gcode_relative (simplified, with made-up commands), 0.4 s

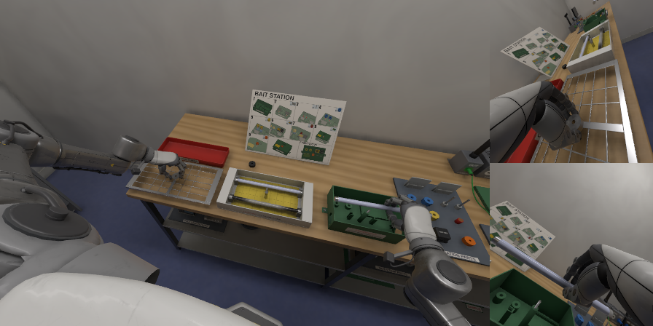R 604 -268 172, 66 12 -74, 73 13 67, 11, tips 16 37 134, 26 64 135, 7 64 135, -11 46 61. L 509 531 46, 3 -4 -100, -71 70 -5, 26, tips 15 -27 134, 26 -69 136, 7 -68 135, -11 -46 60. Base. Head 24 49. Camera 126 33 760, 60 26 -75, 40 -92 0

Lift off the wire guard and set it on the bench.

T1 G91 G1 X0.0 Y0.0 Z0.0 A0.0 B0.0 C0.0 S0.0
T2 G91 G1 X1.0 Y-1.1 Z-0.4 A0.0 B0.0 C0.0 S10.8
